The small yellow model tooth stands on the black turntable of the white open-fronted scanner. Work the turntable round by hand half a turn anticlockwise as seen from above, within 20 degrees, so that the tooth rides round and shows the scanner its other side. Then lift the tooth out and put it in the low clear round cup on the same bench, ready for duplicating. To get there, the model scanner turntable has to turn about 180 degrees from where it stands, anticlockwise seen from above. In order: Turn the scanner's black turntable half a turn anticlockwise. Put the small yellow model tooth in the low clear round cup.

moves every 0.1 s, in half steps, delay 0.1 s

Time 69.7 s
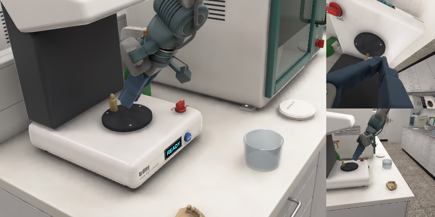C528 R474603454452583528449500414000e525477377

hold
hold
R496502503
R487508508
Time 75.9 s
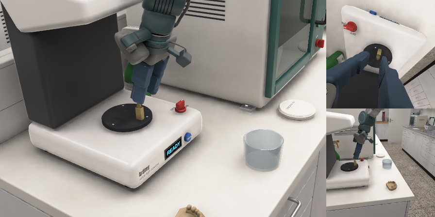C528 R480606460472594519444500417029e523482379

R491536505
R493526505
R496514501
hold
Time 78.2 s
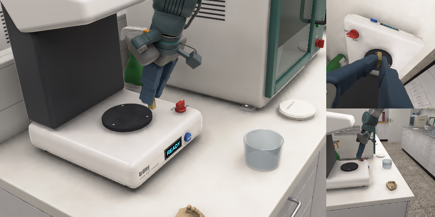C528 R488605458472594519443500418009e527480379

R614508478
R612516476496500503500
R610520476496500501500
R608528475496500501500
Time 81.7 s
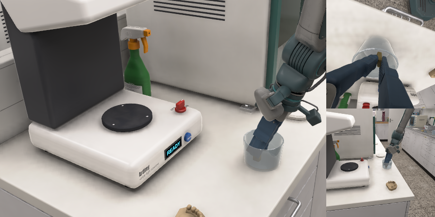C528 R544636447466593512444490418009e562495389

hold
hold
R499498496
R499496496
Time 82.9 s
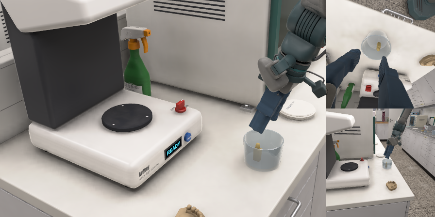C528 R545617446466593512443490418054e562481383

R509432491
R505456493
R501478496
hold
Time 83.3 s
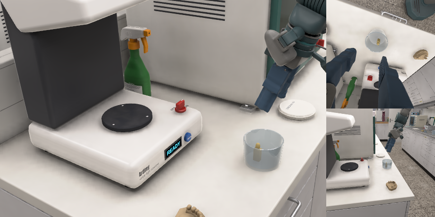C528 R546605445466593512443490418060e562471377

hold
hold
hold
hold
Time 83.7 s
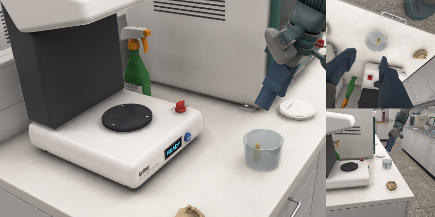C528 R546605445466593512444490418061e562471377

hold
hold
hold
hold
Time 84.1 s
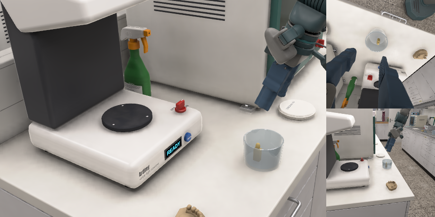C528 R546605445466593512444490418061e562471377

done
